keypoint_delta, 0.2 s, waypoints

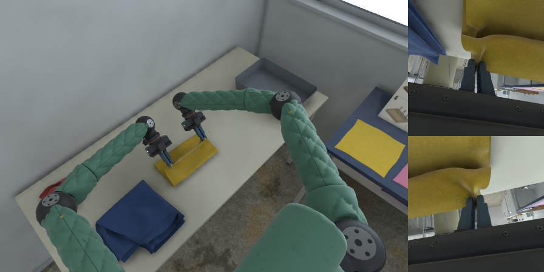R -9 1116 804, 49 70 -52, 73 0 69, 6. L -166 1115 658, 50 70 -52, 73 0 69, 6. Base. Camera 1219, 0 81 59, 100 1 0

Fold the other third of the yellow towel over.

R483520516503492493509492499 L485522516507492498501492492 B500500500
